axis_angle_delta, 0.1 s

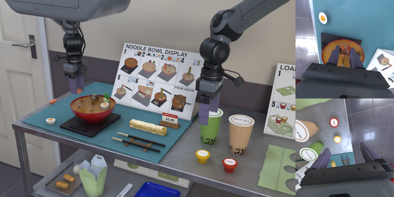R 269 -305 1079, 0 0 -100, -100 -7 0, 94. L 331 313 1006, 1 0 -100, 100 4 1, 34. Base. Camera -658 -633 1556, 78 47 -40, 52 -86 1

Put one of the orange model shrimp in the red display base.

right position: 0.0 0.0 0.0; rotation: 0.98 0.20 -0.01 0.1
left position: 0.7 -1.1 -1.9; rotation: 0.63 0.78 -0.02 0.1; gripper: 0.0
base: 0.0 0.0 0.0
